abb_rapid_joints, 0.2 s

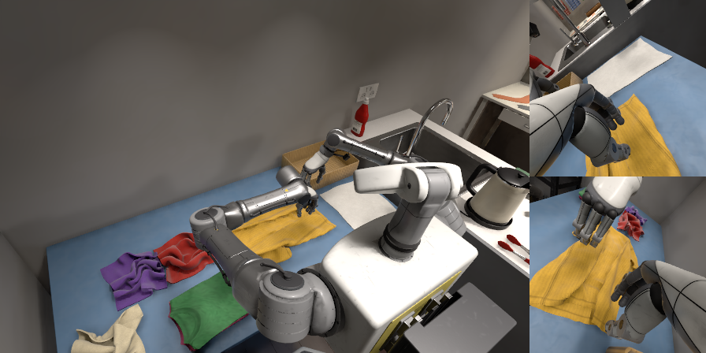R joints 43 58 -38 91 94 -77 -52, 636 -331 143, -2 -11 -99, 11 99 -11, 31, tips 15 27 134, 25 75 135, 6 74 135, -11 75 131. L joints 68 17 -74 100 65 -58 7, 512 -188 140, -1 7 -100, -4 100 7, 32, tips 15 -27 134, 25 -75 135, 7 -75 135, -11 -75 131. Torso joints 796. Base. Camera -120 446 1081, 63 -42 -66, -52 -85 5
T_ROB_R: MoveAbsJ [43.3,57.8,-38.4,91.4,94.4,-76.5,-52.4], vmax, fine, tool0;
T_ROB_R: g_MoveTo 31.4;
T_ROB_R: Set_thumb [14.6,26.8,134.4];
T_ROB_R: Set_index [25.0,74.5,135.1];
T_ROB_R: Set_middle [6.4,74.4,135.5];
T_ROB_R: Set_ring [-11.2,75.1,131.3];
T_ROB_L: MoveAbsJ [67.7,16.7,-74.5,99.6,64.9,-58.0,6.6], vmax, fine, tool0;
T_ROB_L: g_MoveTo 31.8;
T_ROB_L: Set_thumb [14.6,-26.7,134.4];
T_ROB_L: Set_index [24.6,-74.6,135.0];
T_ROB_L: Set_middle [6.7,-74.7,135.2];
T_ROB_L: Set_ring [-11.1,-75.3,131.5];
Set_torso [795.6];
Set_base [0.0,0.0,0.0];

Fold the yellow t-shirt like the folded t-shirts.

T_ROB_R: MoveAbsJ [44.1,54.8,-38.8,86.7,95.2,-77.1,-58.0], vmax, fine, tool0;
T_ROB_R: g_MoveTo 30.7;
T_ROB_R: Set_thumb [14.4,26.4,134.4];
T_ROB_R: Set_index [25.0,73.9,135.1];
T_ROB_R: Set_middle [6.4,73.9,135.5];
T_ROB_R: Set_ring [-11.3,75.0,131.3];
T_ROB_L: MoveAbsJ [67.0,11.1,-75.4,92.3,63.7,-54.5,3.8], vmax, fine, tool0;
T_ROB_L: g_MoveTo 31.2;
T_ROB_L: Set_thumb [14.4,-26.7,134.4];
T_ROB_L: Set_index [24.7,-74.1,135.0];
T_ROB_L: Set_middle [6.8,-74.2,135.2];
T_ROB_L: Set_ring [-11.1,-74.8,131.5];
Set_base [0.1,0.0,0.0];
